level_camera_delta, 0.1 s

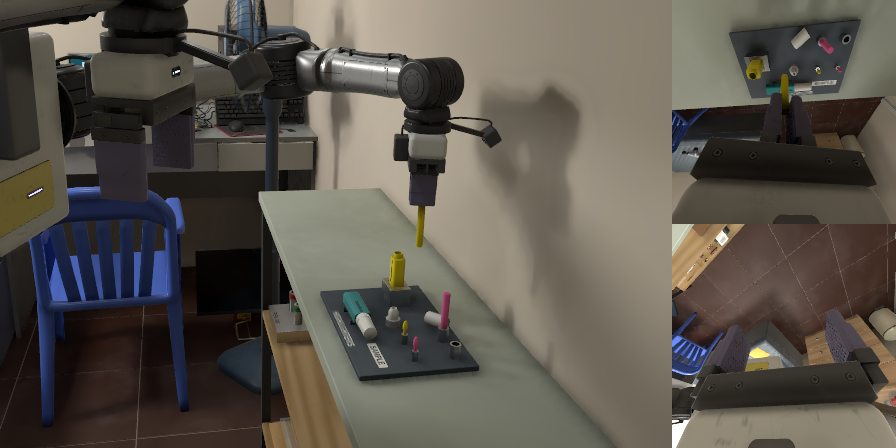R -157 181 621, 0 100 0, -18 0 -98, 94. L 146 339 1069, 1 100 0, -5 0 -100, 10. Base. Camera 1377, 1 34 94, 100 -4 0

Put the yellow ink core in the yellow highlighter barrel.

R500500500500500500500 L481513546500500501497
